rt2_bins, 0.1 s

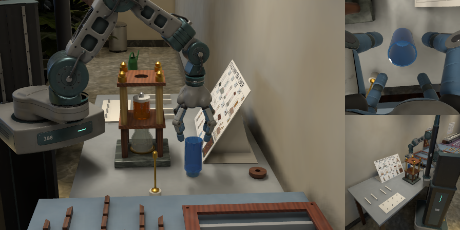R 359 395 874, 0 0 -100, 99 11 0, 92, tips 0 -55 157, 55 0 157, 0 55 157, -55 0 157. Base. Camera 1445 -501 1459, -75 56 -35, 60 80 0

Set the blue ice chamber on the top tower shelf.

0 128 128 119 128 128 128 140 128 132 128 124 128 128 128 124 128 132 128 128 128 128 128
